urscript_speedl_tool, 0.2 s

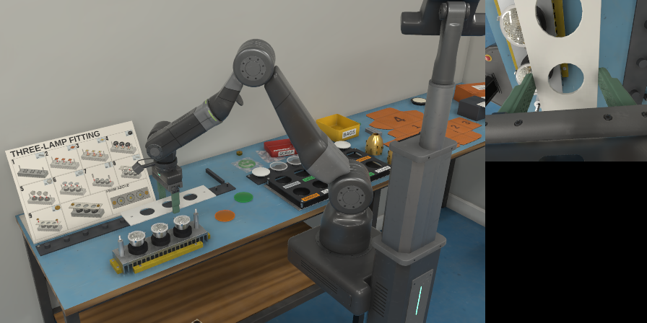R -231 850 1373, 0 100 0, -56 0 83, 79. Base. Camera 975, 0 46 89, 100 1 0

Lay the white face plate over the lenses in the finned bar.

speedl(in_tool([0.185, -0.160, -0.023, 0.00, 0.00, 0.00]), a=5)
rq_move(94)
set_base([0.000, 0.000, 0.00])
